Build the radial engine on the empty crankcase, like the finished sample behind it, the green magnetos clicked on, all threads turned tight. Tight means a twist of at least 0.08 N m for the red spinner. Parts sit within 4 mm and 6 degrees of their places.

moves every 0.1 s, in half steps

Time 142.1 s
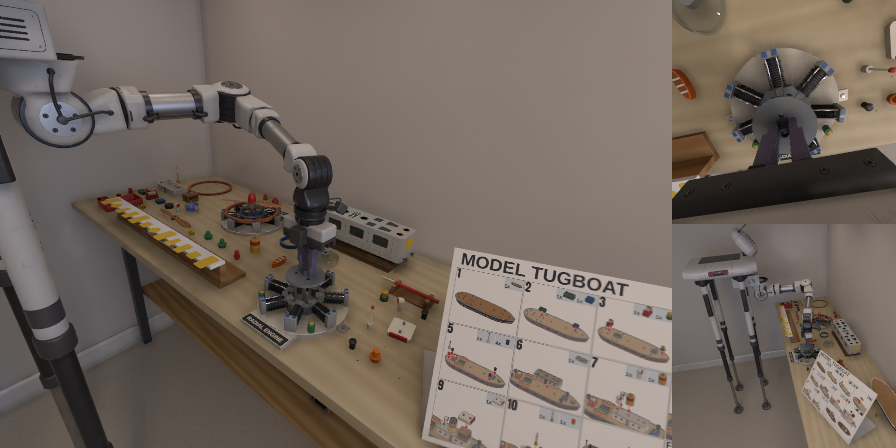C525 R494606405500600500580500440015e436524471

R500512500
R500512500
R500512500
R500510500
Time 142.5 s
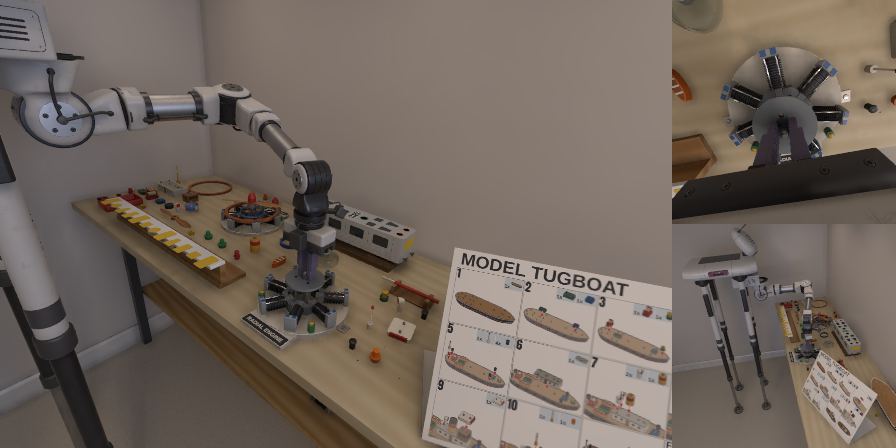C525 R494609405500600500580500440015e436525471

R500510500
R500512500
R500512500
R500510500
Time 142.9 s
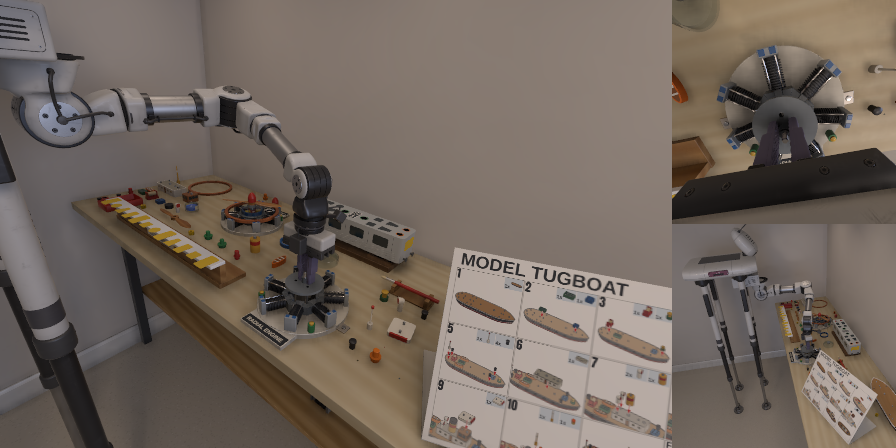C525 R494611405500600500580500440015e437526471

R500510500
R500512500
R500512500
R500512500
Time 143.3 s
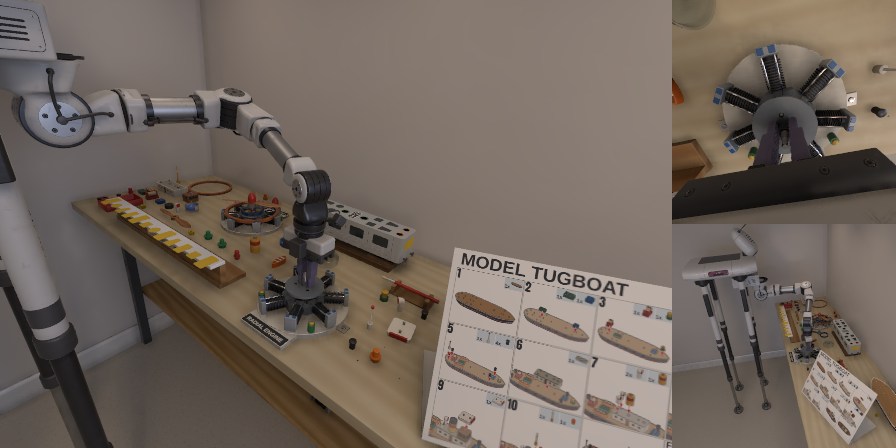C525 R494614405500600500580500440015e437527470

R500512500
R500512500
R500510500
R500510500
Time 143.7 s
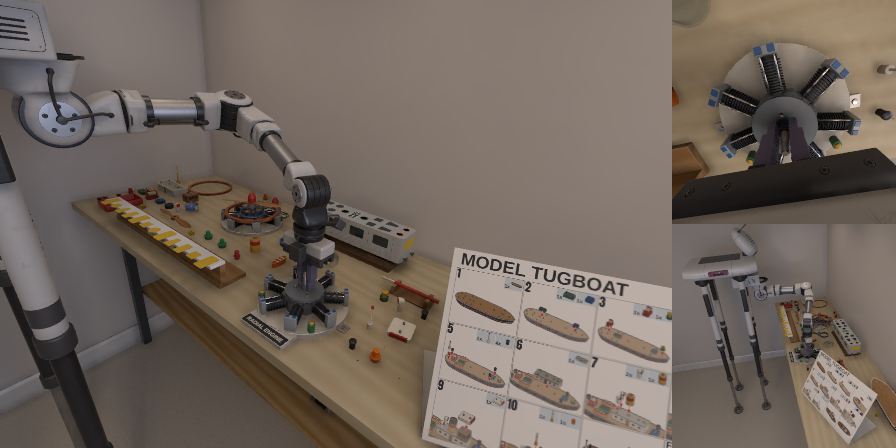C525 R494616405500600500580500440015e437529470

R500510500
R500510500
R500508500
hold
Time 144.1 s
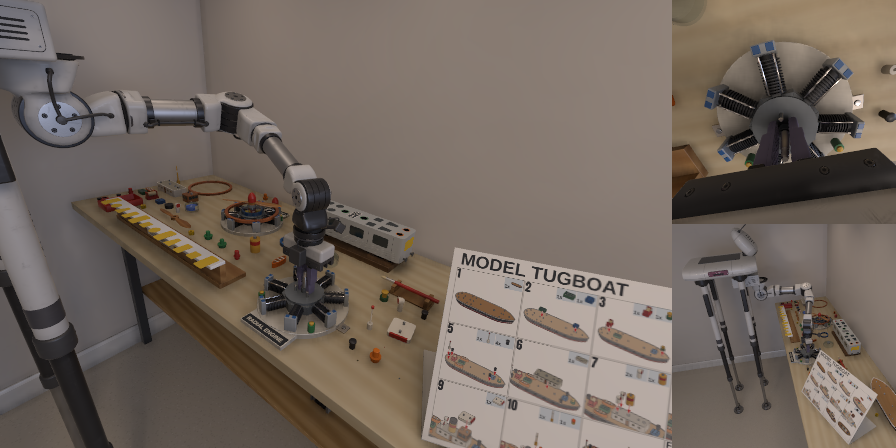C525 R494618405500600501580500440015e438530470

hold
R500502500498500500510
R500502500498500500506
hold
hold
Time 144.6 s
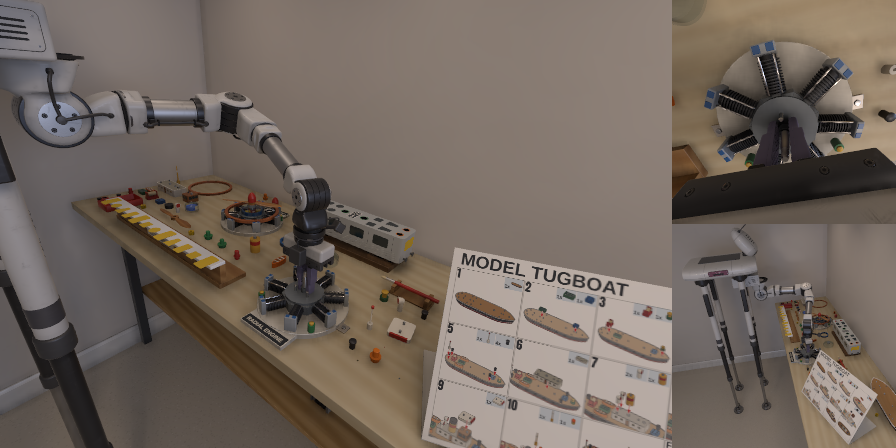C525 R494618405500600500580500440015e437530470

hold
hold
hold
hold
R500494500
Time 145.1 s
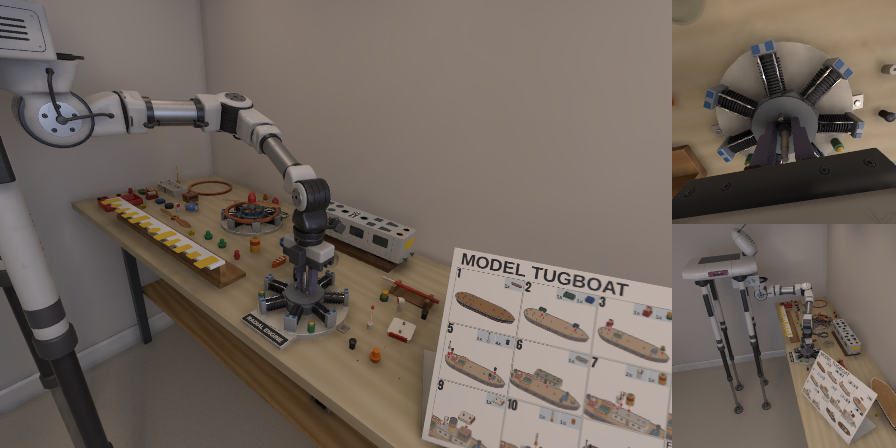C525 R494618405500600500580500440021e437530470

R500480502
R500456502
R500432500
R503422519500498500515
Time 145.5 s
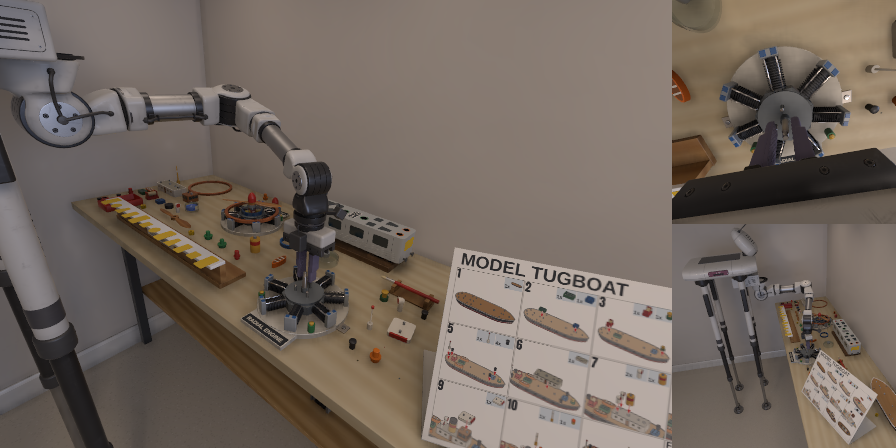C525 R494607406500600500580500440021e436525471

R505430557502494500500
R506452592502492500500
R503478614500490500500
R500494623500488498500
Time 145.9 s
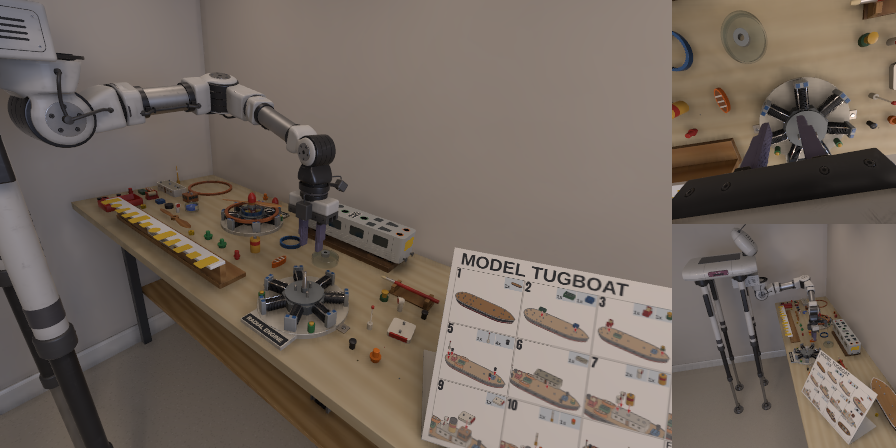C525 R495599426500600500584500446036e427519479

R493500626502486498500
R485500625502486498500
R477502624502486500500
R471502623502486500500
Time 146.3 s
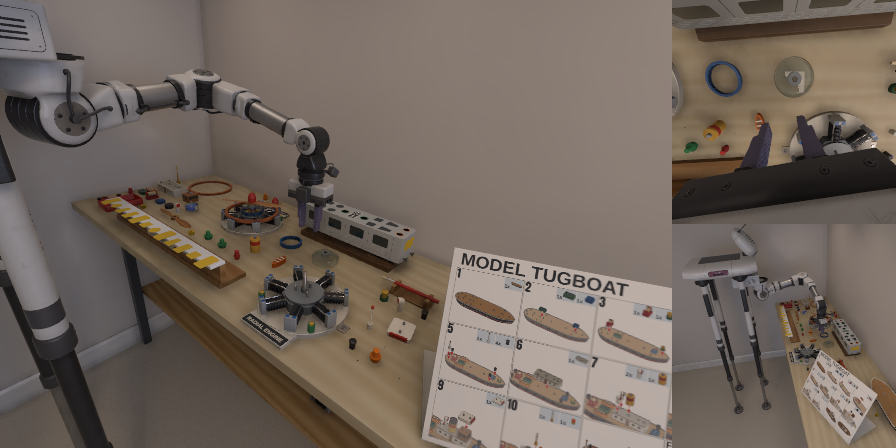C525 R492599450501600501588500453036e412518488

R466500620502488498500
R460500619502488498500
R452500616502486500500
R446500613502486500500
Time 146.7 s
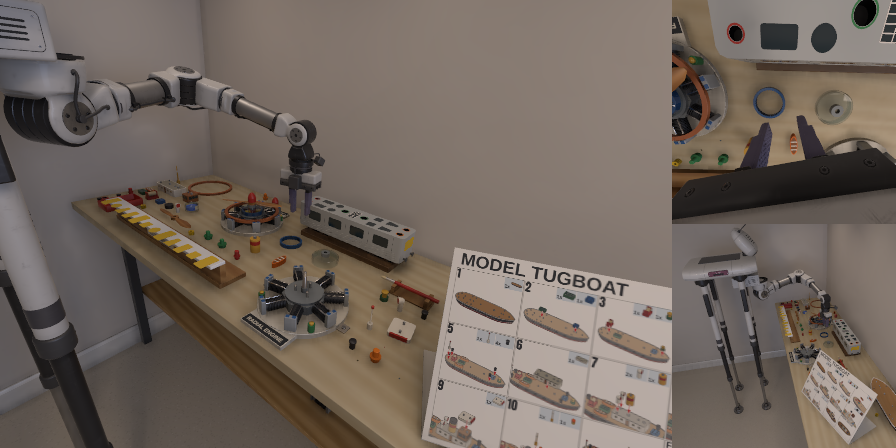C525 R481599478501600503593500463036e397518495

R443500611502488500500
R437500608502488498500
R430500605502486498500
R424500600502486500500
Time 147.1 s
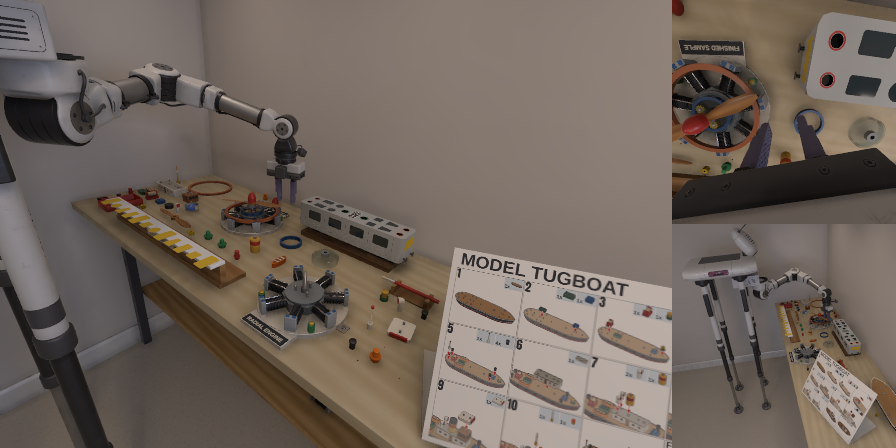C525 R467599501502600504596499472036e380517498

R421500595502488500500
R417500593502488500500
R410500589504486501500
R407500583504486501500
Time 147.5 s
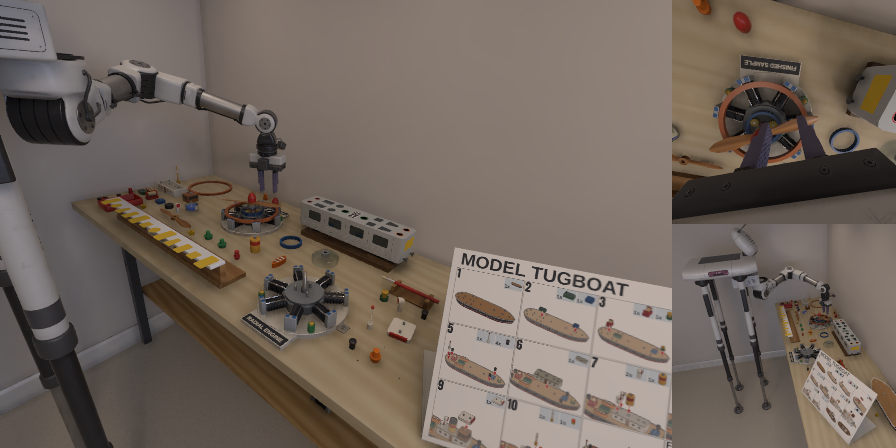C525 R448599520501600506598500482036e364517498

R403500578502488500500
R398500574502488500500
R394500569502486500500
R391500562502486500500
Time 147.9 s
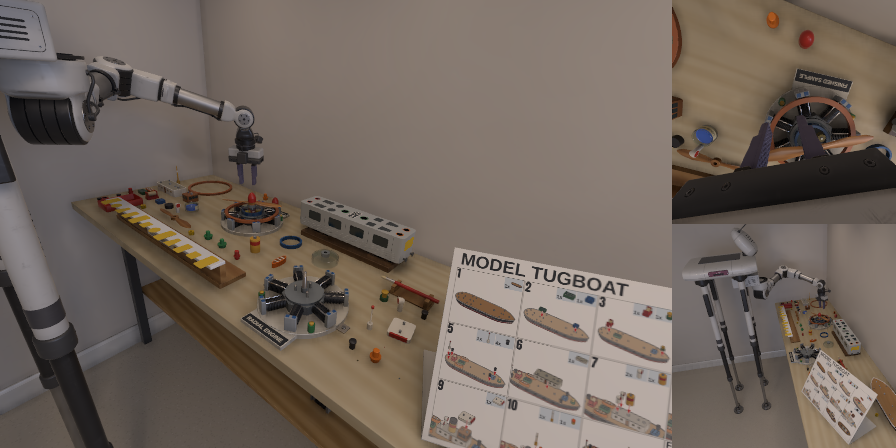C525 R426599535501600507600500491036e348516495

R390500558502488500500
R387500552502488500500
R384500547502486500500
R381500541502486500500
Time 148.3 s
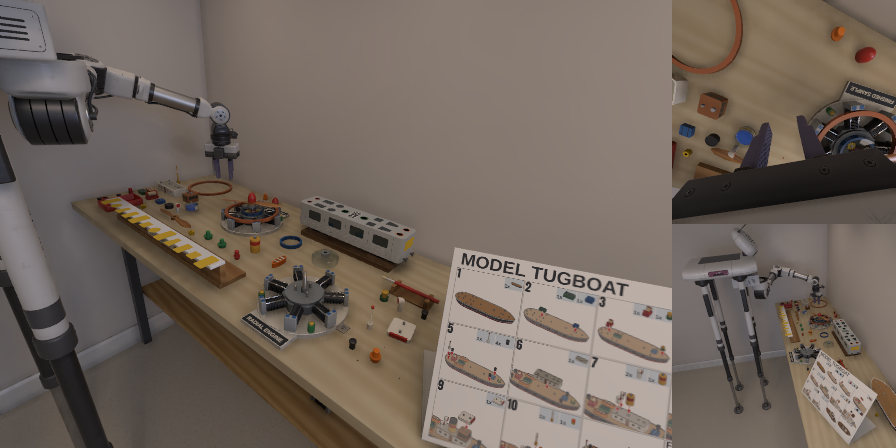C525 R405599545500600508600500499036e333516490

R379500536502488500500
R378500530502488500500
R377500524502486500500
R376500518502486500500
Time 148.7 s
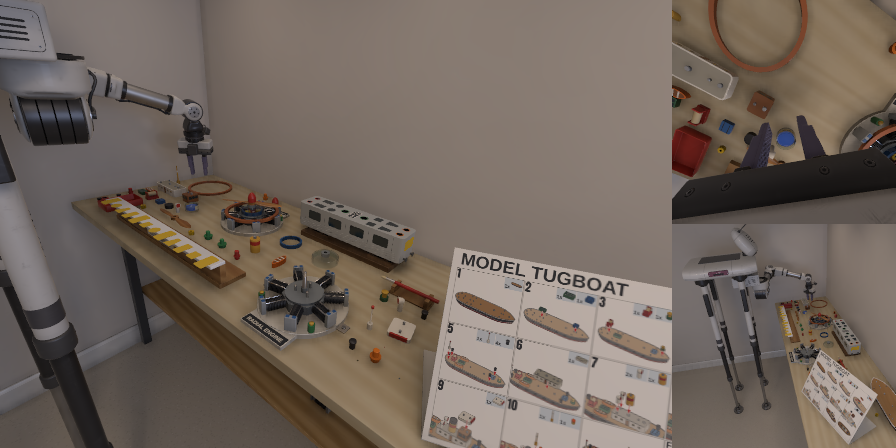C525 R375599552499600510599500510036e319515482

R375500511502488500500
R376500505502488500500
R374500501502486500500
R375500495502486500500
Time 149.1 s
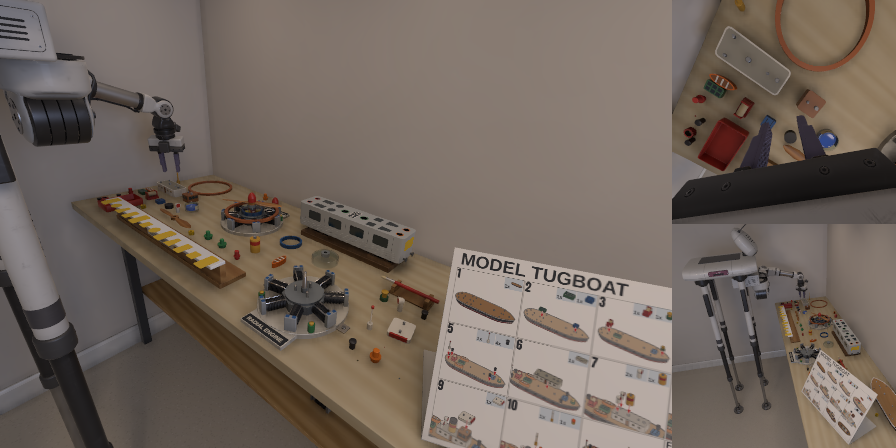C525 R351599552498599511598499518036e307515471

R375502487502488500500
R375500481502488502500
R376500477502486502500
R379500474502486500500
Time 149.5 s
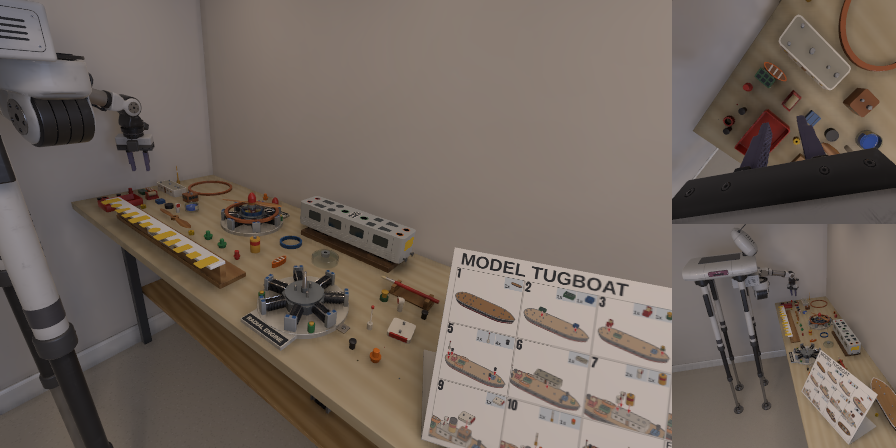C525 R321599548496599512596500529036e297515459

R380500466502486500500
R382508462502488500500
R389524459500488502500
R412546464500490502500
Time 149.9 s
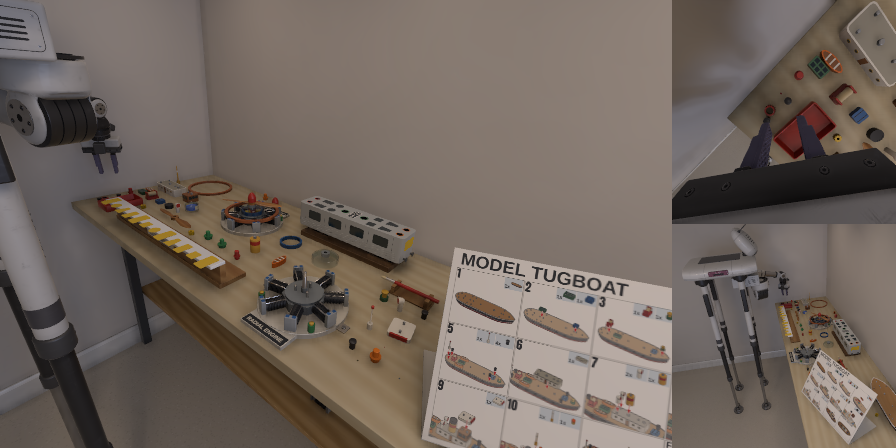C525 R297602539495599512593500538036e289517447

R453570479
R481578491500498500500
R496568499
R500548500
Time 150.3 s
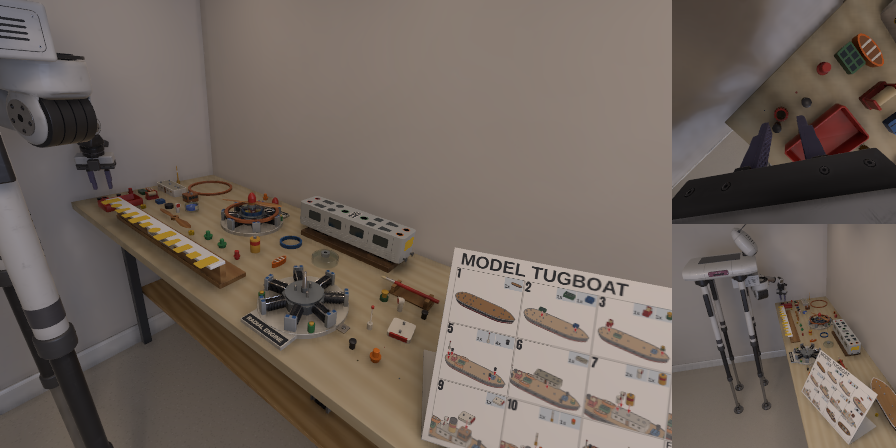C525 R293617537495599512592500539036e288525445

R502530500
R502516500
R500506500
hold
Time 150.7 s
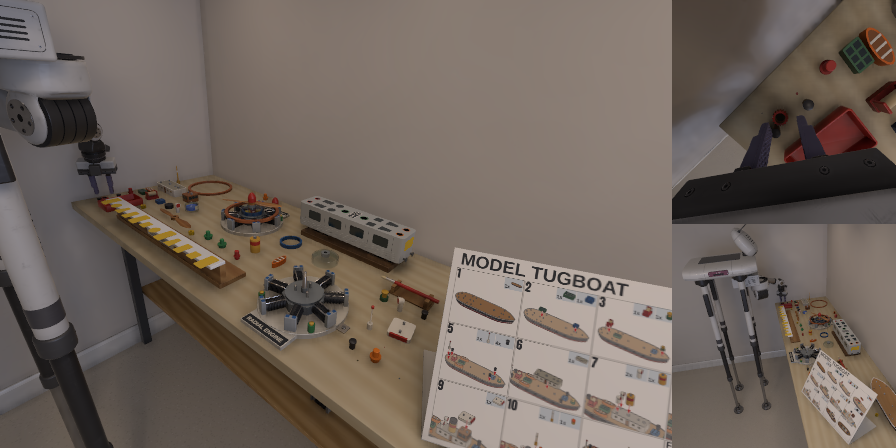C525 R293620537495599512592500539036e288527446

hold
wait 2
R495504505
R490510511502498500500
R490514511
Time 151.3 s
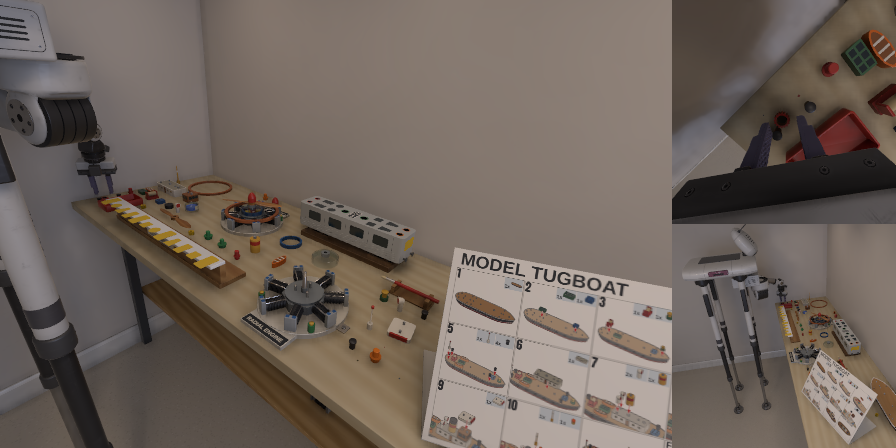C525 R292621538495599513592500539036e288528447

R491516507
R495518503
R498520502
R500518502
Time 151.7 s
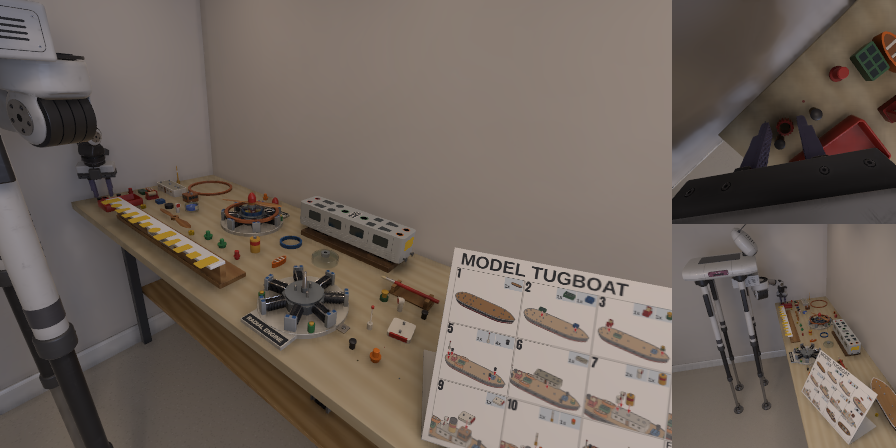C525 R291625539494599513592500540036e289531448

R500516500
R500512500
R500508500
hold
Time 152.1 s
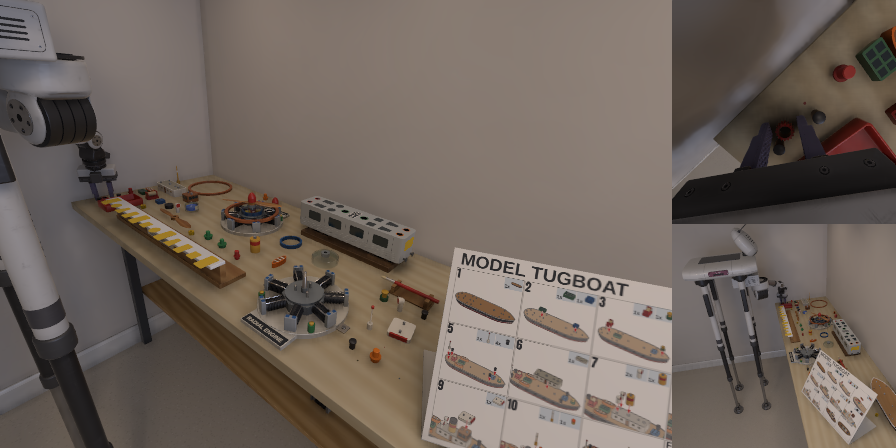C525 R291627539494599513592500540036e289532449

hold
hold
R500500500500500500478
hold
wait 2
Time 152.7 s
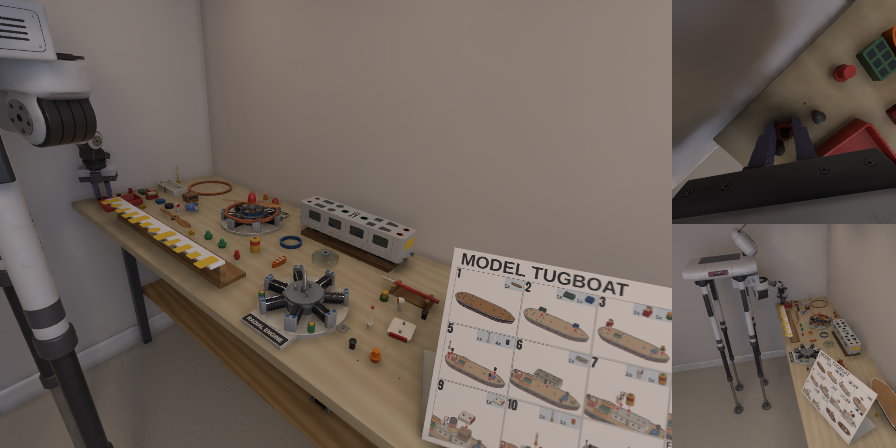C525 R291627539494599513592500540023e289532449

hold
hold
R500490500
R500476500
R498456500
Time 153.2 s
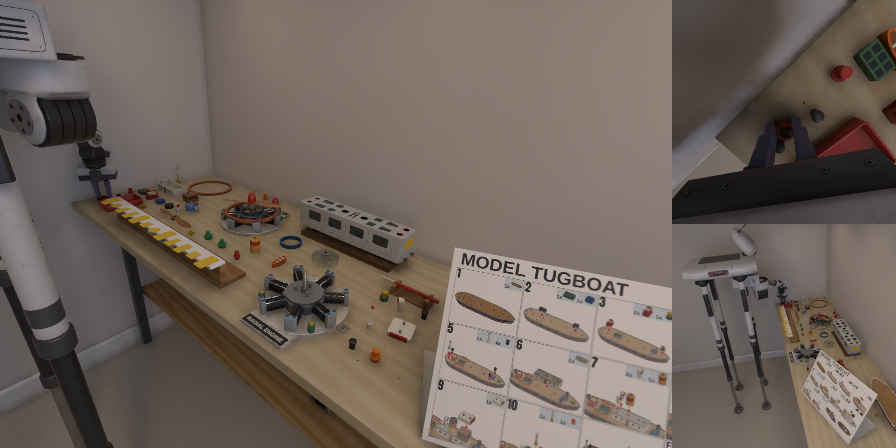C525 R291625539494599513592500540022e289531448

R500436500
R500434500
R500450500
R500472500
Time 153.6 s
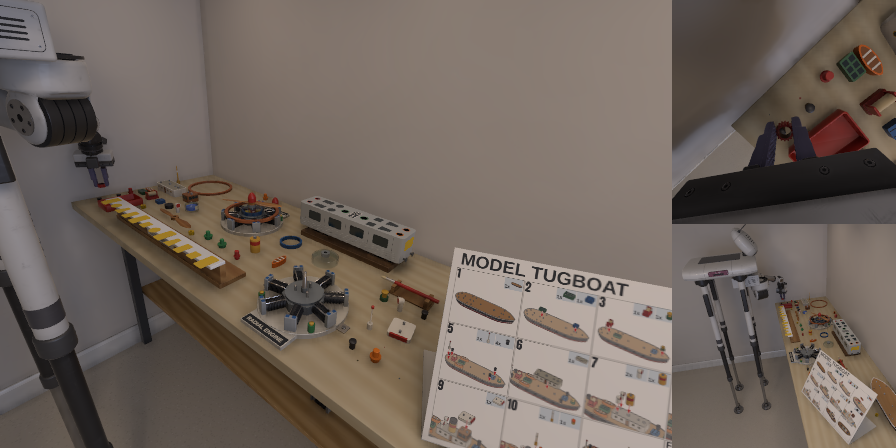C525 R291614539494599513592500540022e288524446

R500488500
hold
hold
R502486500
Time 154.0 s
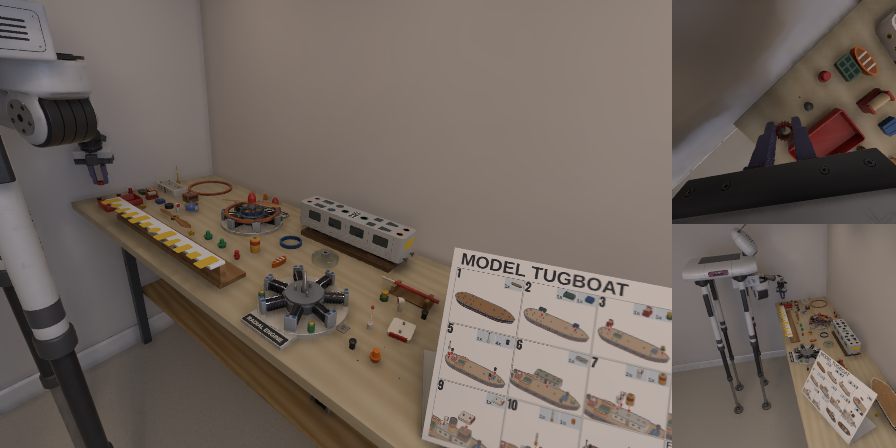C525 R291611539494599513592500540022e288523446

R506468499500502500500
R524448500500504500500
R549442499500506500500
R583452496500510500500
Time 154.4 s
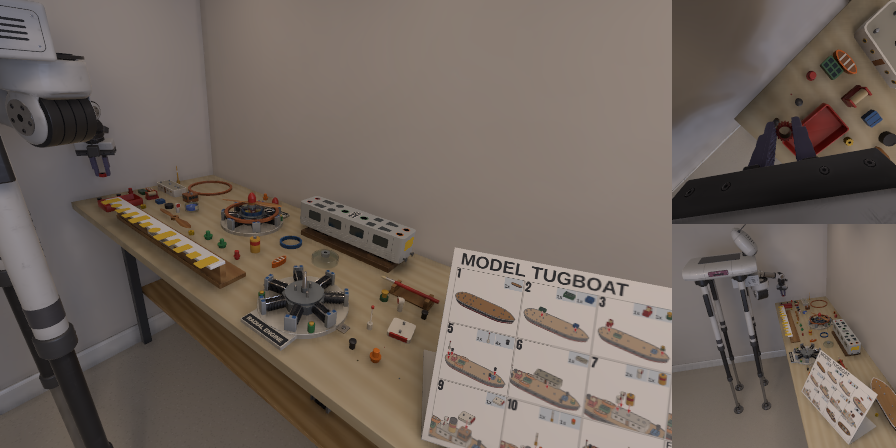C525 R296602539495599514593500537022e289517445

R612470493498514500500
R629486489498516500500
R632496486500516500500
R630500481500514498500
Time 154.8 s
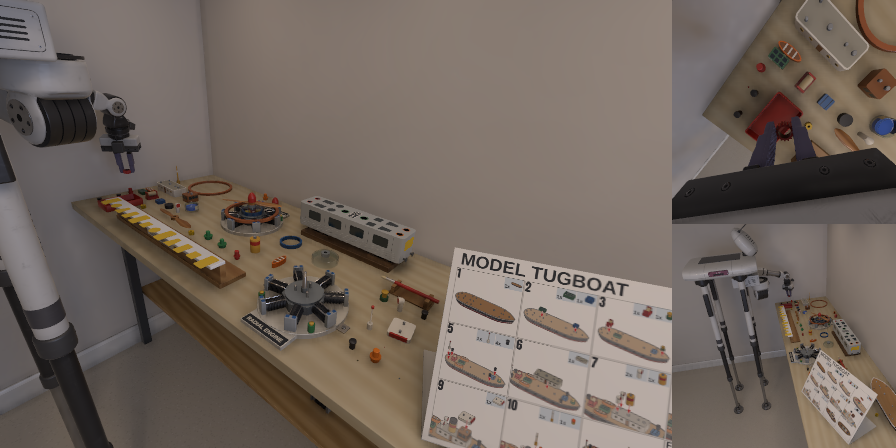C525 R318598538496599514596500529022e292511449

R627500477500514498500
R628500471498516500500e521498536
R626500467498516500500e526496540
R625502462500516500500e532492543
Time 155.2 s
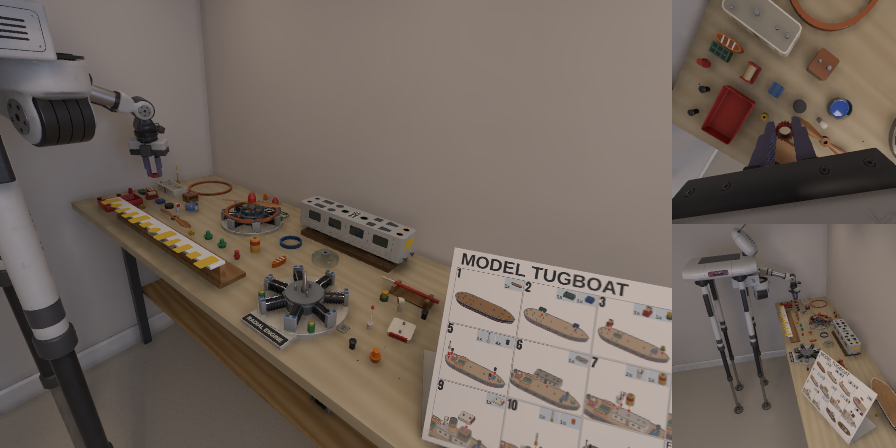C525 R349598532498599514599500516022e297509457

R626500458500516500500e536492546
R624500454500516500500
R621500452500516500500
R619500447500516498500
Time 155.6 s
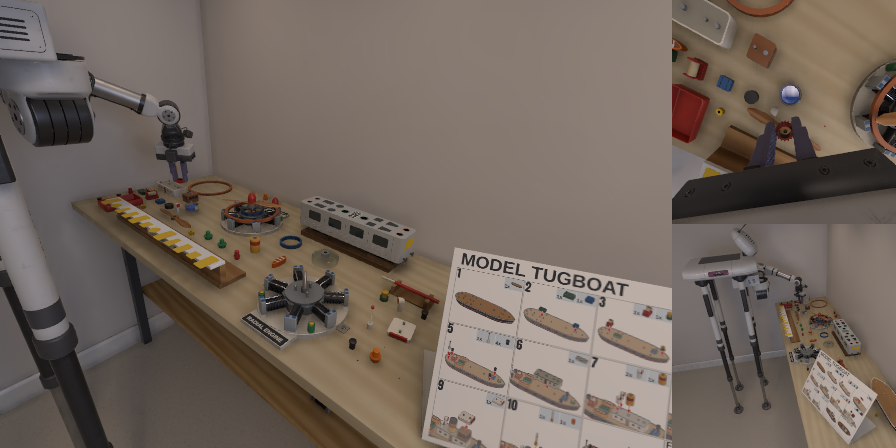C525 R376598523499599514600500505022e305508467

R618500443498514498500
R616500439498514500500
R613500436500516500500
R611500432500516500500
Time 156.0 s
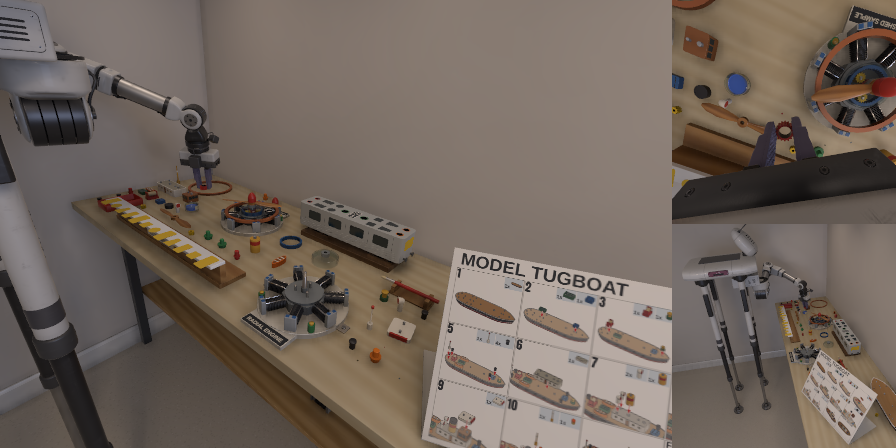C525 R401598510501599514600500494022e318507479

R610500430500516500500
R608500427500516500500
R605500423498516500500e596512547
R603500419498516498500e599516541
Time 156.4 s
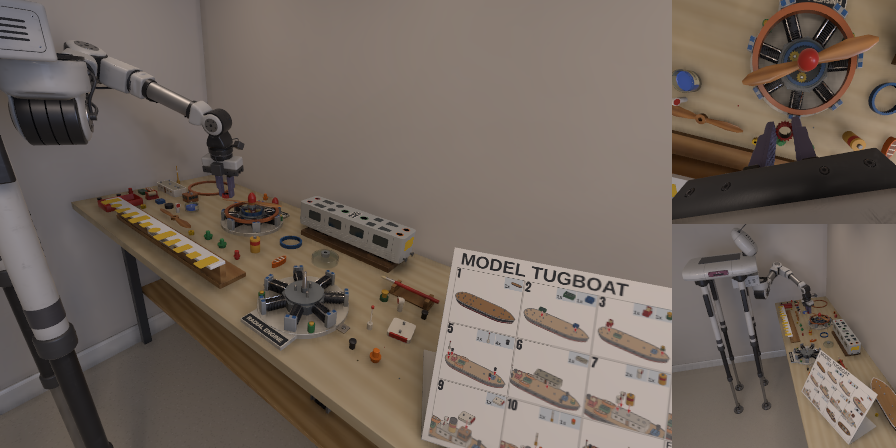C525 R422598497502599514599500483022e338509491

R599500418500514498500e604518536
R598500414500514500500
R594500411500516500500
R593498409500516500500
